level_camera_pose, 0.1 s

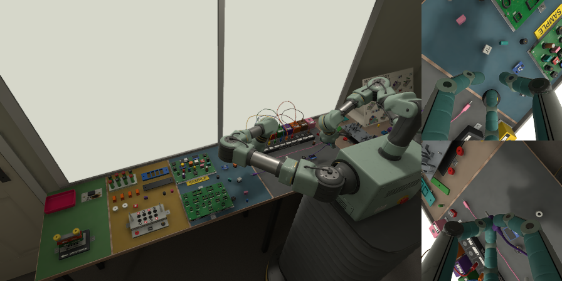R 646 962 1025, 39 87 31, -68 50 -53, 4, tips 0 -7 144, 12 4 145, -10 4 145. L 175 967 907, -35 94 -6, -93 -35 -13, 26, tips 0 21 147, 18 -10 146, -18 -10 147. Base. Camera 1099, -1 67 74, 100 2 0
R661740506539587531432550447004t500500500i500500500m500500500 L544742477465594494407465487026t500500500i500500500m500500500 B500500500

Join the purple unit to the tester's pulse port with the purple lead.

R662741506539587531432550447002t501500501i479498488m521497487 L558748482459591492411459482026
